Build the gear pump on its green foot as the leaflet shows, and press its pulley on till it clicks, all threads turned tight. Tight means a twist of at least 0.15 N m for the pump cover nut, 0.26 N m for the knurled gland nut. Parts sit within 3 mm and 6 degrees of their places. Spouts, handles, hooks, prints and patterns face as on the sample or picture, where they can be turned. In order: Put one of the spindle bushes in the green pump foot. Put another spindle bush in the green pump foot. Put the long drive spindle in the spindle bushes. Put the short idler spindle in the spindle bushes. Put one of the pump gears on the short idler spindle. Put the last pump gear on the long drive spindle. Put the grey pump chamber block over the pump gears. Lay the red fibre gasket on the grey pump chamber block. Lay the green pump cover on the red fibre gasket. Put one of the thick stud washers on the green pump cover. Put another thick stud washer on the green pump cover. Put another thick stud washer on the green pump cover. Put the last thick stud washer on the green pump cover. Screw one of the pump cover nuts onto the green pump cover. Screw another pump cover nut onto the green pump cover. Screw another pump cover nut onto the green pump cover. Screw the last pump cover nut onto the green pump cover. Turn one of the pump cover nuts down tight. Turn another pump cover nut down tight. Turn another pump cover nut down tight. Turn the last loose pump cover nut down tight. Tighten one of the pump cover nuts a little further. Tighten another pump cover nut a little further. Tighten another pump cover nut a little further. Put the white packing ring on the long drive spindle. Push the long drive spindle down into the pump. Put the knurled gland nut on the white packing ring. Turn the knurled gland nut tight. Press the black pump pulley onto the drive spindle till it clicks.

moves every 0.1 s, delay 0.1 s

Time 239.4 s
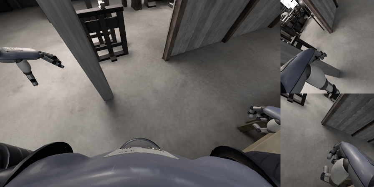C559 R620606278499600500511500599011t518529607i517565608m506544574r490540566l478539560e610558174 L401577322500600500448500415096t515512623i521394624m504394625r487393622l472396602e360544229 E501558

hold
hold
hold
hold
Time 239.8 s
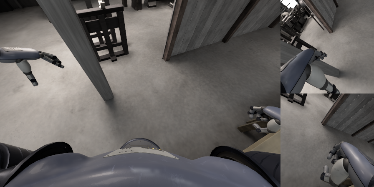C559 R620606277499600500511500599011t518529607i517565608m506544574r490540566l478539560e610558174 L401577322500600500448500415096t515512623i521394624m504394625r487393622l472396602e360544229 E501558

hold
hold
B500500500
hold
hold
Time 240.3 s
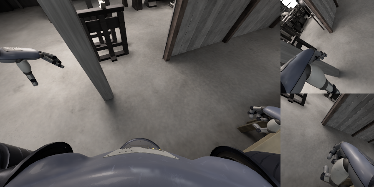C559 R620606277499600500511500599011t518529607i517565608m506544574r490540566l478539560e610558174 L401577322500600500448500415096t515512623i521394624m504394625r487393622l472396602e360544229 E501558

hold
hold
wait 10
E496499
E477494
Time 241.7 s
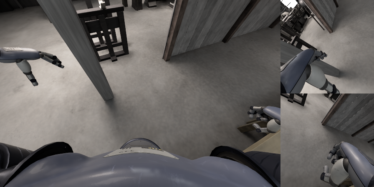C558 R619606279499600500510500599011t518529607i517565608m506544574r490540566l478539560e611558175 L400577321500600500449500414096t515512623i521394624m504394625r487393622l472396602e360544228 E501558

E446487
E411479
E386473
E377471
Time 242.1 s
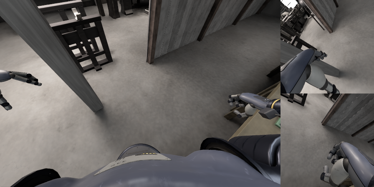C553 R594608318499600500473500596011t518529607i517565608m506544574r490540566l478539560e623559218 L374579277500600500484500401096t515512623i521394624m504394625r487393622l472396602e371546176 E479553

E387473
E413479
hold
hold
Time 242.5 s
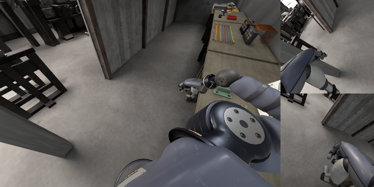C549 R558609344499600500442500582011t518529607i517565608m506544574r490540566l478539560e620561260 L365580231500600500518500402096t515512623i521394624m504394625r487393622l472396602e396547135 E460548

hold
hold
hold
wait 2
B500500497
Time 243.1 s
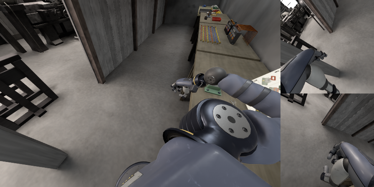C548 R555610345499600500440500580011t518529607i517565608m506544574r490540566l478539560e619561263 L365580228500600500521500402096t515512623i521394624m504394625r487393622l472396602e399548132 E458548

B500500486
B500500468
R501500500 L500500501 B500500452
L501500502 B500500445
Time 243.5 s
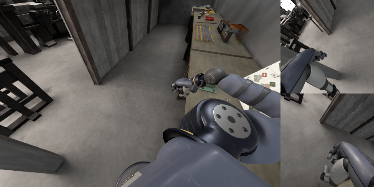C548 R555610345500600500440500580011t518529607i517565608m506544574r490540566l478539560e618561266 L365580228500600500521500402096t515512623i521394624m504394625r487393622l472396602e401548130 E458548

R501500500 B500500448
B500500459
B500500478
R499500500 B495500494
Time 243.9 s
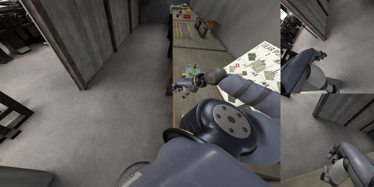C548 R555610345499600500440500580011t518529607i517565608m506544574r490540566l478539560e619561263 L365580228500600500520500402096t515512623i521394624m504394625r487393622l472396602e399548132 E458548

L499500498 B485500501
B471500500
B458500496
B448500495
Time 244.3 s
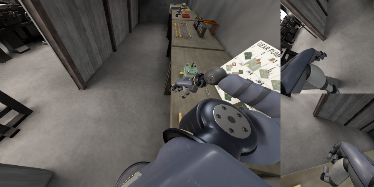C548 R555610345500600499440500580011t518529607i517565608m506544574r490540566l478539560e620561263 L366581227500600500520500402096t515512623i521394624m504394625r487393622l472396602e400548132 E458548

B442501495
B439501496
R499500500 B440501497
B445501499
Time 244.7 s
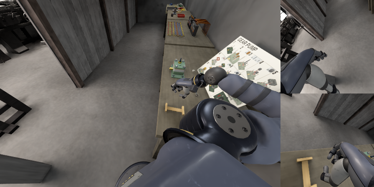C548 R555610345499600500440500580011t518529607i517565608m506544574r490540566l478539560e617561266 L365580228500600500521500402096t515512623i521394624m504394625r487393622l472396602e397548135 E458548

B452501499
B463501500
B476501501
B490501501
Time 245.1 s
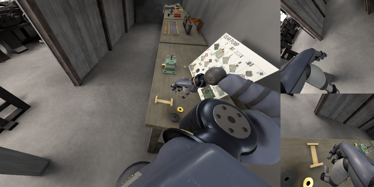C548 R555609346499600500440499580011t518529607i517565608m506544574r490540566l478539560e618561264 L365580228500600501521501402096t515512623i521394624m504394625r487393622l472396602e398548133 E458548

B500501495
B505500482
B507500466
R502500500 L501499501 B508500452
